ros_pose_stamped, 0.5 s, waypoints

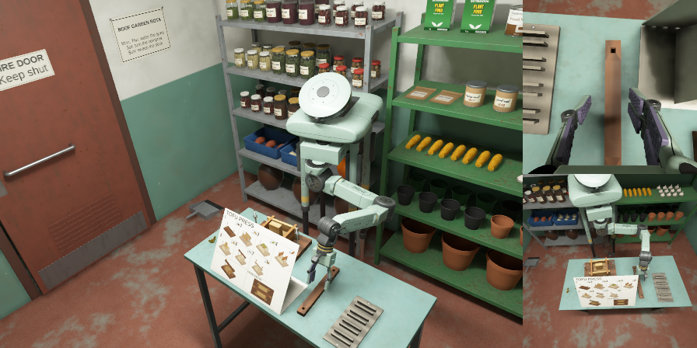R 731 204 872, 35 -5 -94, -15 -99 0, 60. Base. Camera 1753 653 2105, -71 -46 -53, -49 86 -10
pose: {position: {x: 0.7309, y: 0.2043, z: 0.8719}, orientation: {x: 0.981, y: -0.073, z: 0.178, w: 0.012}}
gripper: {position: 0.0605}
base: {forward: 0.0000, left: 0.0000, turn_left: 0.000}

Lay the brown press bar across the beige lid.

pose: {position: {x: 0.7358, y: 0.1970, z: 0.8263}, orientation: {x: 0.981, y: -0.073, z: 0.180, w: 0.011}}
